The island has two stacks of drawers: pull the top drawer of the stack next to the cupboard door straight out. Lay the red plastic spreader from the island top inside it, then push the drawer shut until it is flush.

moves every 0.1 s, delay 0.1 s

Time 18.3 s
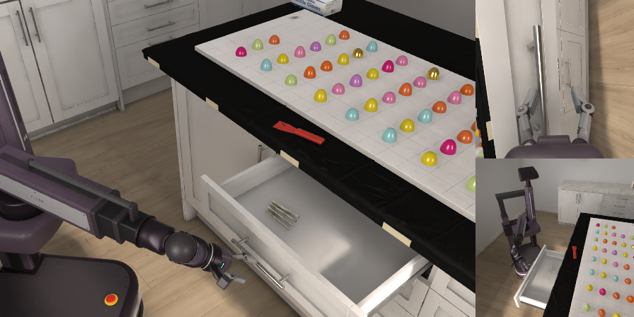C538 R503745448581557511450578461046e442716454

R500480500e500482500
R500474500e499478500
R500471500e498478500
R500473500e499478500
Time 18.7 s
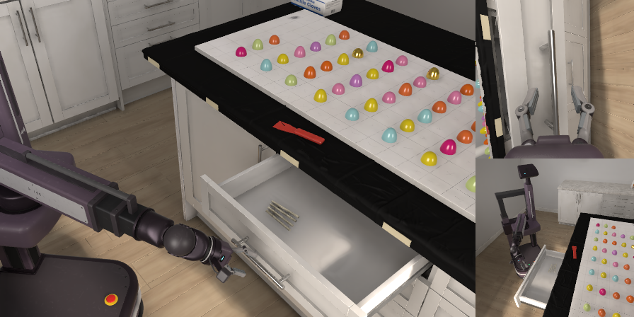C538 R503736448582556511451578461046e442707455

R500474500e499478500
R500475500e500478500
R500475500e500478500
R500475500e500478500
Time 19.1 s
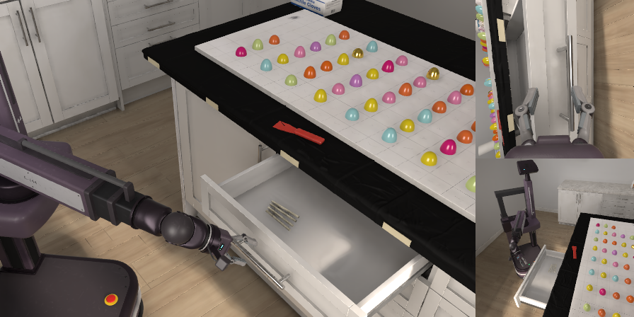C538 R503726448582556511452578461046e442697454

R500475500e500478500
R500475500e500478500
R500475500e500478500
R500479500e502478500
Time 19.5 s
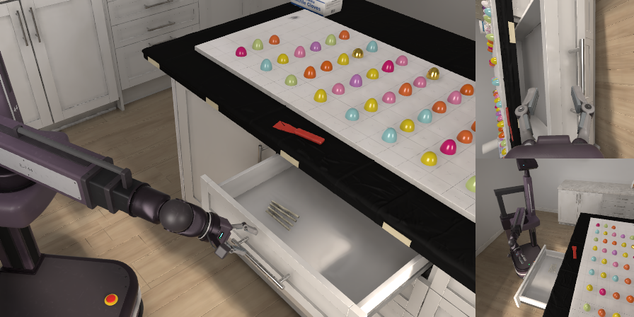C538 R503716448582556511451578461046e442687454

R500486500e502483500
R501494500e501493500
hold
hold
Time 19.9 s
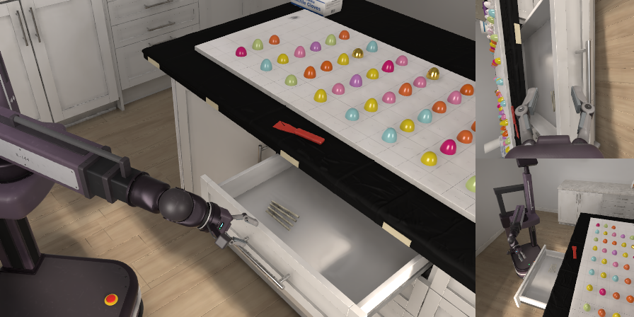C538 R503711448581557511450577461046e442683454

hold
hold
R503499508498500500500
R507499517495500499497
R513498530491501498500
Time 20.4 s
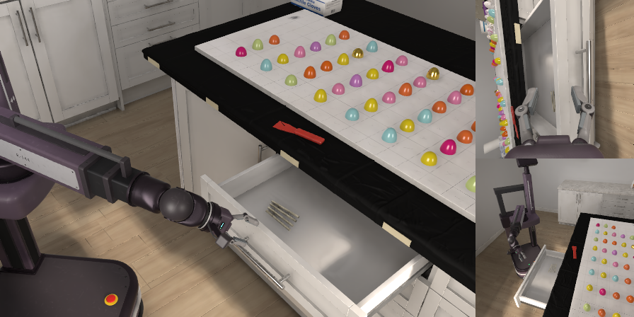C538 R504711450581558509450577459046e443683458

R518498541489501497500
R520498548487501497500
R521497549486502498500
R521497550486502499500
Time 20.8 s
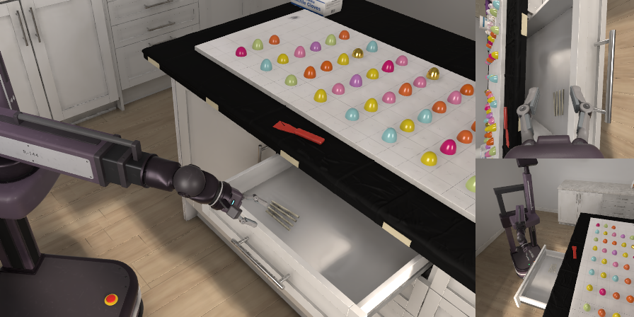C538 R512710468583555498452570447043e449683479

R522496550486501499500
R522497550485501499500
R522497550485502500500
R521497550486502501500
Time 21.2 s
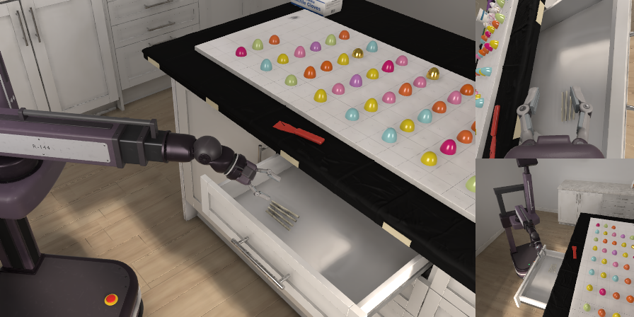C538 R522709490584552483451557434043e458683503

R521497549486502502500
R522497549485502503500
R522497549485503504500
R521498549486503505500
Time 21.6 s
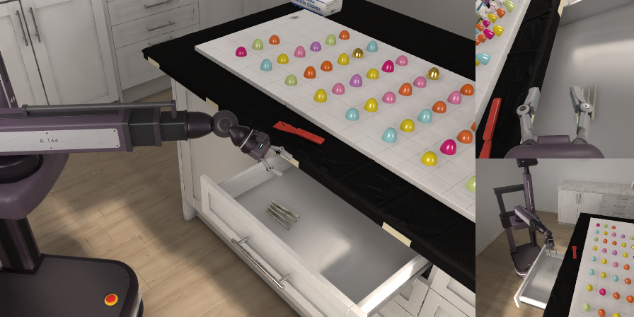C538 R531708511581550469447540425043e469683527

R521498549486502505500
R522499550486502506500
R522499549487503507500
R521499548488503507500
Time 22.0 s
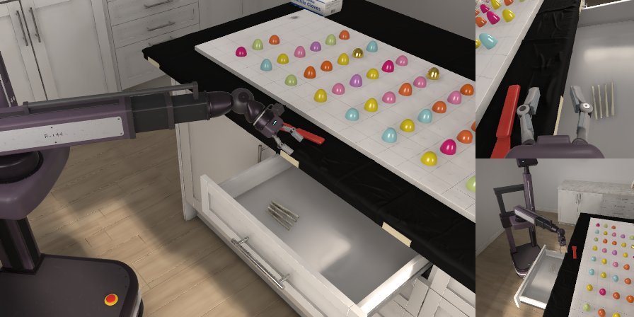C538 R541707533575548455441518421043e482683551

R519499544489502507500
R514499533491502506500
R509500521495501504500
R504500510498500502500
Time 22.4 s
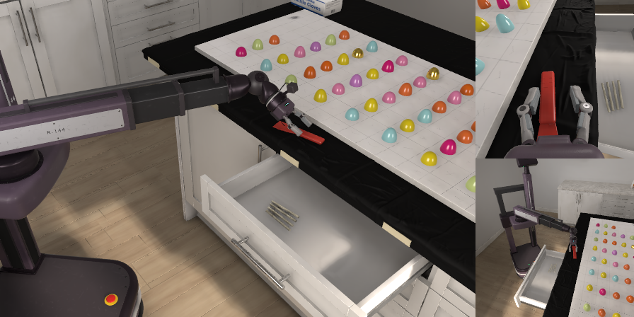C538 R548706550569547445437501422043e492683569

hold
hold
R500502500501500501500
R500504500502500502500
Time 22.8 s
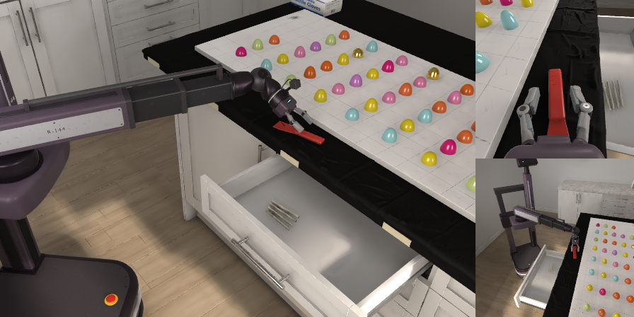C538 R549706552568548445437499422043e492683569

R500507499503500504500
R500509499504499505500
R500510500505499505500
R500510500505499505500
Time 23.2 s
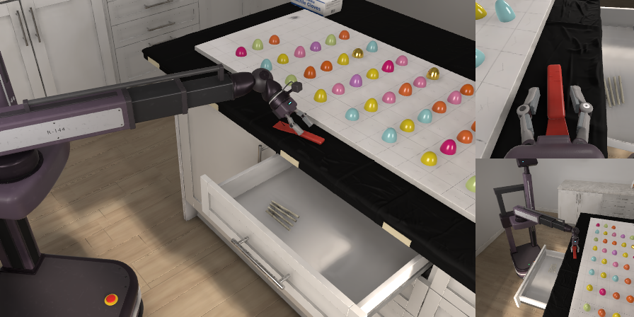C538 R549710552566554448438500422043e494683568

R500508499504500505500
R500505499502500503500
R500502500
hold
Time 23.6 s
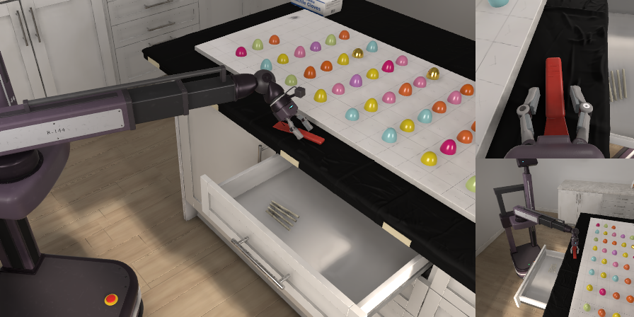C538 R548713551563560451438500421043e495683566

R500500501501500500477
hold
R500500500
hold
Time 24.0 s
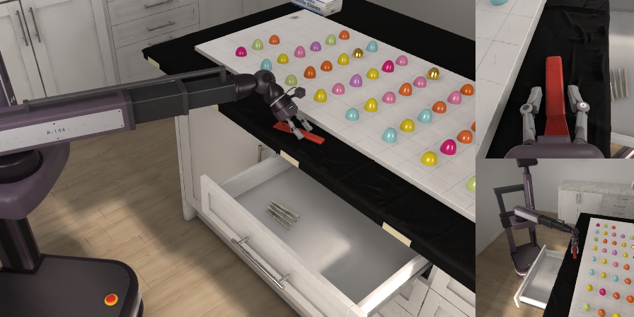C538 R548713551563561451438501421027e495683566

hold
hold
R500500500500500501492
hold
hold
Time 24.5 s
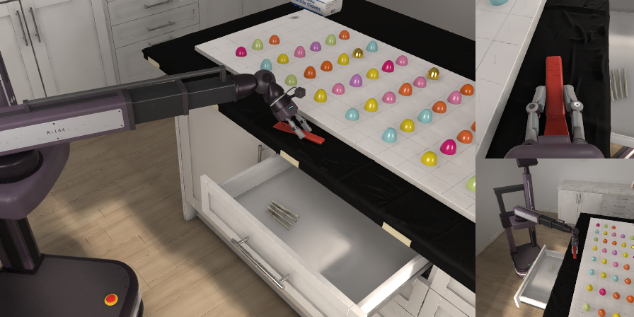C538 R548713551563561451438500421025e495683566

R500500500500500500500
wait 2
R501496500498500498500
R501492498496500496500
R501489492495501494500
R502487483495502493500
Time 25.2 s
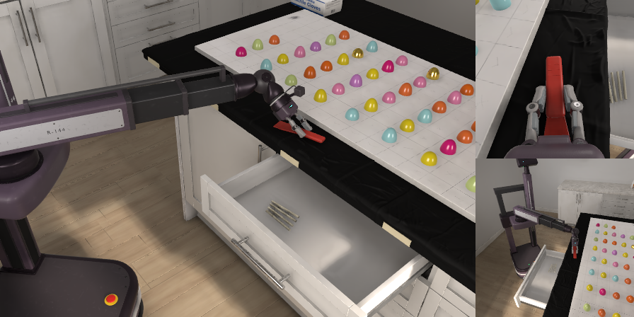C538 R549711551565556449438500421025e494683567

R504490469496503495500
R505495457498504498500
R505498449500505499500
R505500447500506500500
